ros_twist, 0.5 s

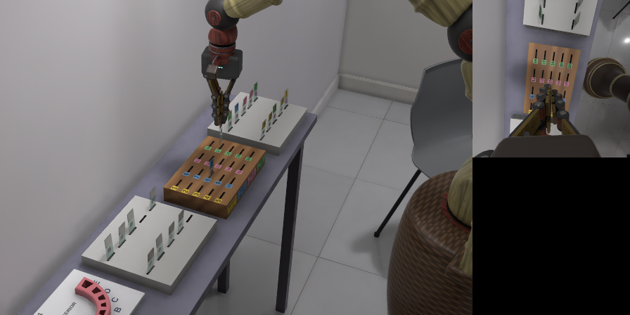R 682 127 194, 0 -1 -100, -88 -47 0, 0. Base. Camera -284 1226 1083, 52 -63 -57, -76 -65 3

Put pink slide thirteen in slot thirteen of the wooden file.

twist: {linear: {x: 0.009, y: -0.019, z: -0.103}, angular: {x: 0.02, y: -0.01, z: -0.29}}
gripper: {position: 0.000}
cmd_vel: {linear: {x: 0.000, y: 0.000}, angular: {z: 0.000}}
